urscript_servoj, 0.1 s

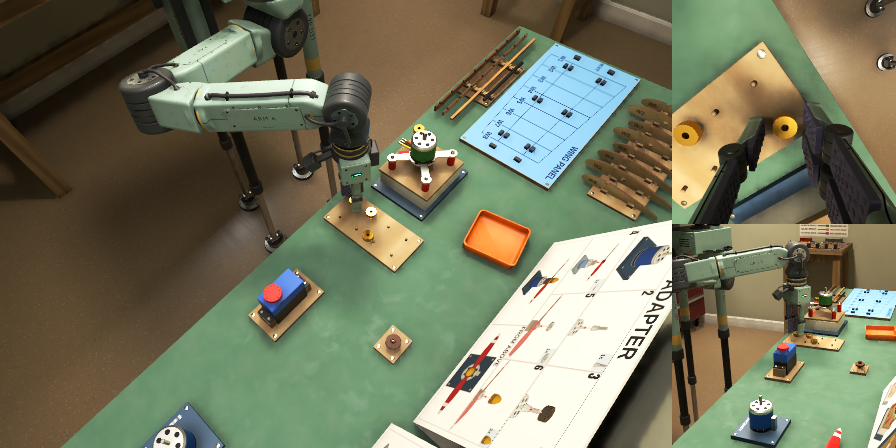R joints 71 101 -76 115 106 -97 -20, 642 -85 895, 0 0 -100, -92 39 0, 32. Torso joints 591. Camera 1095 -364 1648, -47 24 -85, 56 83 -8
servoj([1.2364, 1.7653, -1.3344, 2.0134, 1.8483, -1.6978, -0.3506])
rq_move(186)
set_torso([0.591])

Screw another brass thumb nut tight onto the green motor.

servoj([1.2371, 1.7579, -1.3428, 2.0213, 1.8389, -1.6919, -0.3474])
rq_move(222)
